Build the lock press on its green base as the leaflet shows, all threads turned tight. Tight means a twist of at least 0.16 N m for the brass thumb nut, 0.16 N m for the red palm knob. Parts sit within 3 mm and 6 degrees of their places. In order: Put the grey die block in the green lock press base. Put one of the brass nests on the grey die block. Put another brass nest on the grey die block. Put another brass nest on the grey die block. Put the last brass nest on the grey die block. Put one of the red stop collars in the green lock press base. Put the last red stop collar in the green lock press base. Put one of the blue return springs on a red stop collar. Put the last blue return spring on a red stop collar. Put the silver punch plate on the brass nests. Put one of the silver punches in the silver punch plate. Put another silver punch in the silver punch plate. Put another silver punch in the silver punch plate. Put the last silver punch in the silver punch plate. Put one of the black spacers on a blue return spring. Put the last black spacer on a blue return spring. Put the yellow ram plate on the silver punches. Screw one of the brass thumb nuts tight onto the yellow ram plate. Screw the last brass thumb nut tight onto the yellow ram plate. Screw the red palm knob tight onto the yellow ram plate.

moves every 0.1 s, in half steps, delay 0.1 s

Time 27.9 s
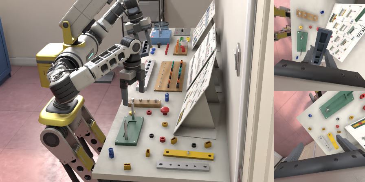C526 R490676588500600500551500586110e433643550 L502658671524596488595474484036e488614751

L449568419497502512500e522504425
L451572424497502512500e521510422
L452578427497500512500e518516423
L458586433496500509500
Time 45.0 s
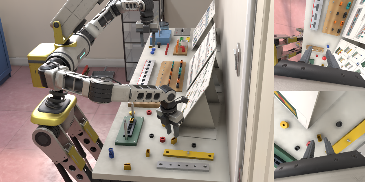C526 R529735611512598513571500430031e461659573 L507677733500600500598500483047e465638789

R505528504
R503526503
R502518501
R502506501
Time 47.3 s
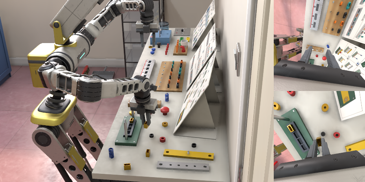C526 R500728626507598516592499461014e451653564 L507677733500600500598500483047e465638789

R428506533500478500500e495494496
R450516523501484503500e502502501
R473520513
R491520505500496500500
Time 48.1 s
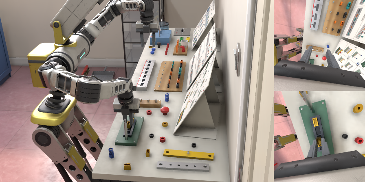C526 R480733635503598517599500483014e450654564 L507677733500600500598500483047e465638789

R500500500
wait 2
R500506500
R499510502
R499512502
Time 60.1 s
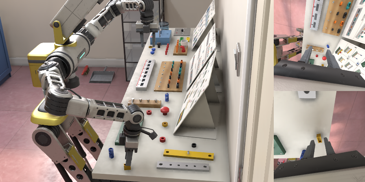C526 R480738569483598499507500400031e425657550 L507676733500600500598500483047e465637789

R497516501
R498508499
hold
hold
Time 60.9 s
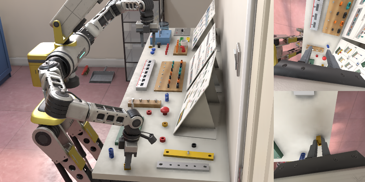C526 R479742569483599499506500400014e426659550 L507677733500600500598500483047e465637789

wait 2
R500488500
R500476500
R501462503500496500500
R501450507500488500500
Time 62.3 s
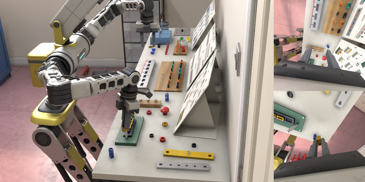C526 R479707591486599491551500414014e429647553 L507677733500600500599500483047e465637789

R500446601501454503500e560454544
R501462604501454503500e565456552
R500496595500458500500e562474549
R500532580501462498500
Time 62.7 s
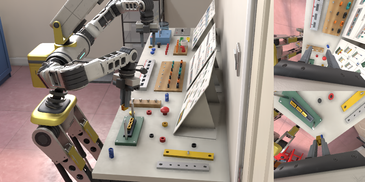C526 R479695613489598486578500437014e442637563 L507677733500600500598500483047e465638789

R502572555502462501500
R502600533502462501500
R502610516502464501500
R502604505501466498500e525548508
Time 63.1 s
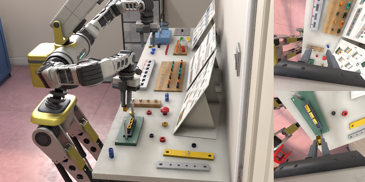C526 R479709626493598484592500462014e454641570 L507677733500600500598500483047e465638789

R500586500501474498500e517536507
R500564500500482500500
R500544500500490500500
R501528498
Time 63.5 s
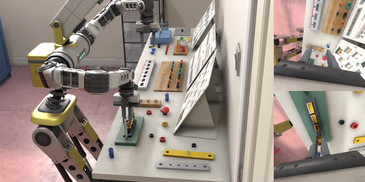C526 R479728627497598483598500481014e458650572 L507677733500600500598500483047e465638789

R501518498
R500516500
R500510500500500500500
hold
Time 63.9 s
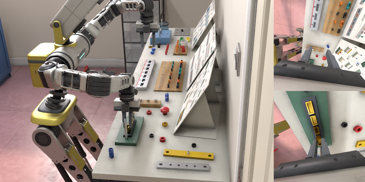C526 R479732627497598483599500483014e459653572 L507677733500600500598500483047e465638789

hold
R500506500
R499512502
R499512502
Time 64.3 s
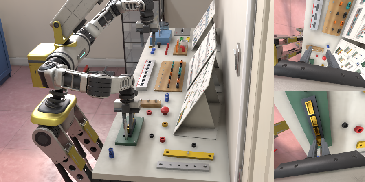C526 R479734627497598483599500483014e459653572 L507677733500600500598500483047e465638789

R500510500
R500512500
R500512500
R500508500
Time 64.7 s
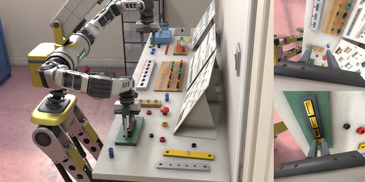C526 R479737627497598483599500483014e460655573 L507677733500600500598500483047e465638789

R500506500
hold
hold
hold
R500500500500500500512
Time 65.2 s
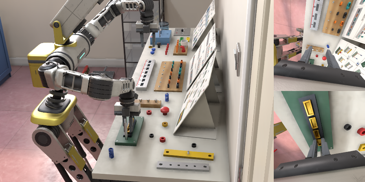C526 R479738627497598483599500483014e460656573 L507677733500600500598500483047e465638789

R500496500
R500486500
R503476499
R510472496505506498500
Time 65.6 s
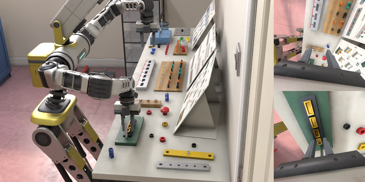C526 R479737627497598483599500483026e460655573 L507677733500600500598500483047e465638789

R525470491514512497516
R550478477524522495500
R576484468532532489500
R590490463541540484500e450518458
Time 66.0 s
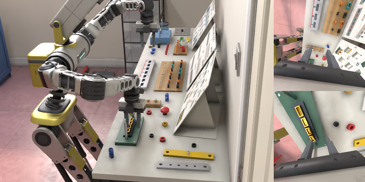C526 R487731623499600496596500471042e455653567 L507677733500600500598500483047e465638789

R598492460542542481500e452518463
R594494460536538480500
R580498468529532482500
R560506479521524485500
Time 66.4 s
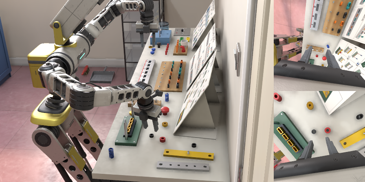C526 R508729615515596523583500444042e445658560 L507677733500600500599500483047e465638789

R541516491513516490500
R520520499507508494500
R504520502
R498514499
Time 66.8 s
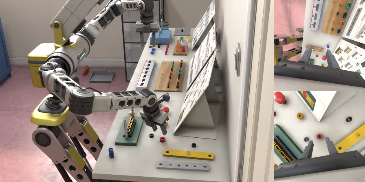C526 R515732613524593529577501436042e444662559 L507677733500600500598500483047e465638789

hold
hold
hold
R504514506
R507528509
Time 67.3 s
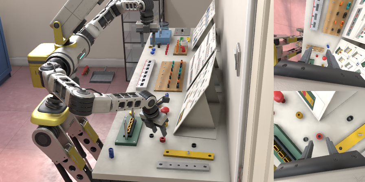C526 R515734613524593529577500436042e444662559 L507677733500600500598500483047e465638789

R509534510
R508530507
R507528509
R508528507498500499500
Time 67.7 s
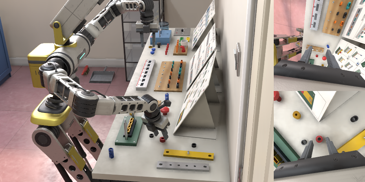C526 R517740615524593529577500436042e447665561 L507677733500600500598500483047e465638789

R504518506
R501508503
hold
hold
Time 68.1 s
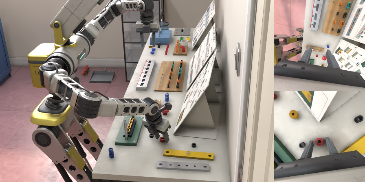C526 R518744617524593529577500436042e449667562 L507677733500600500598500483047e465638789

R500500500500500500460
R500500500500500500460
R500500500500500500462
hold
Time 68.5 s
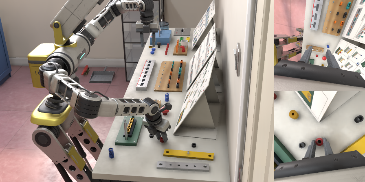C526 R518744617524593529577500436025e449667562 L507677733500600500598500483047e465638789

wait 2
R500488500
R498474499500498500500
R491460501500494500500
R480448503500488500500e484470487
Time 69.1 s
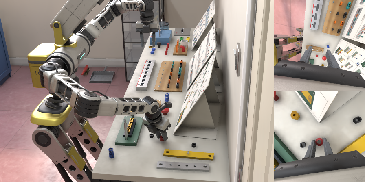C526 R517741616524593529577500437025e448666562 L507677733500600500598500483047e465638789

R456430502500478500500
R430420502500470500500
R410420503502466501500
R400424503501462503500
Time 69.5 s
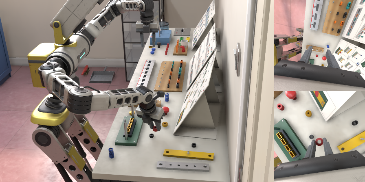C526 R508727617520593532586499449025e441659557 L507677733500600500598500483047e465638789

R400428503501462503500
R404436502499464502500
R418452501499472502500
R433472501501480503500
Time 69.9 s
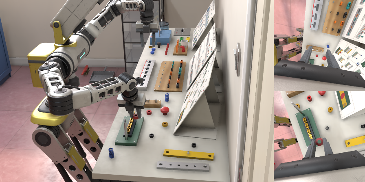C526 R487711617511593536596499474025e426656551 L507677733500600500598500483047e465638789

R461496501
R485514500500496500500
R496520500
R498518499
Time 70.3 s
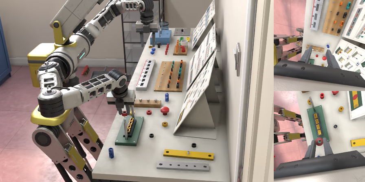C526 R478709617507593537599500483025e420657549 L507677733500600500598500483047e465638789

R500510500
hold
hold
hold
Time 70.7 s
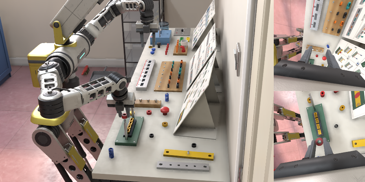C526 R477712617507593537599500483025e420657549 L507677733500600500598500483047e465638789

R500500500
R500502500
R500506500
R503512499
R503516499e504498502
R500518500e502496501
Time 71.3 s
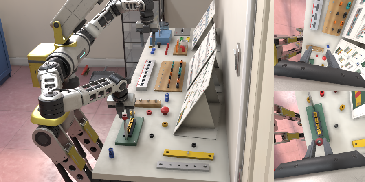C526 R478713617507593537599500483025e420658549 L507676733500600500598500483047e465638789

R500520500
R500520500
R500518500
R500518500
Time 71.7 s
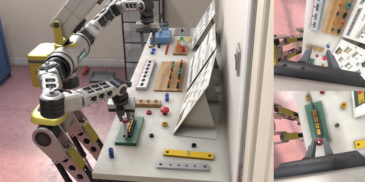C526 R478718617507593537599500483025e420658549 L507677733500600500598500483047e465638789

R500534500
R500552500500500500500
R502560501
R500560500
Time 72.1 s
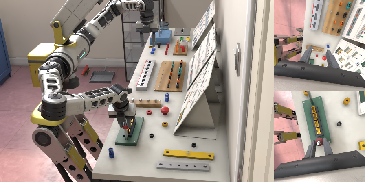C526 R478726617506593537599500483025e421660549 L507677733500600500598500483047e465638789

R500558500
R500556500
R500538500
R502518501
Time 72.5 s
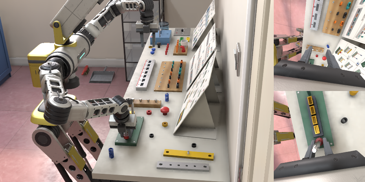C526 R477739617506593537599500483025e424664550 L507677733500600500598500483047e465638789

R500506500
hold
hold
hold
R500500500500500500512 L502500501
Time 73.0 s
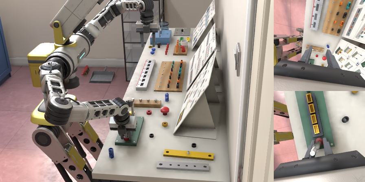C526 R478740617506593537599500483025e424665550 L507677733500600500598500483047e465638789

R500498500 L503502499500500500495
R500484500 L500512489497500501500
R500464500 L500526474496500500500
R500440500 L498548452493500501500
